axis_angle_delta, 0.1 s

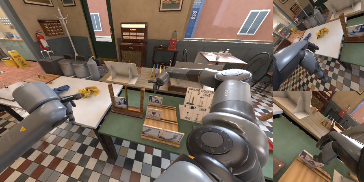R 597 -545 220, 7 3 -100, 76 -65 3, 29, tips 17 24 123, 26 69 125, 6 70 124, -15 69 121. L 540 71 361, 0 0 -100, -100 0 0, 96, tips 17 13 122, 29 -106 123, 6 -107 125, -18 -107 121. Base. Head -32 38. Camera 123 -46 726, 67 -42 -61, -53 -85 0

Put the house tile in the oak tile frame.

right position: -1.1 -1.7 -3.6; rotation: 0.54 0.84 0.00 0.5; gripper: 3.0; thumb: 0.0 0.0 0.0; index: 0.0 0.0 0.0; middle: 0.0 0.0 -0.1; ring: 0.0 0.0 0.0
left position: 0.0 0.0 0.0
base: 0.0 0.0 0.0
head: 0.1 0.0
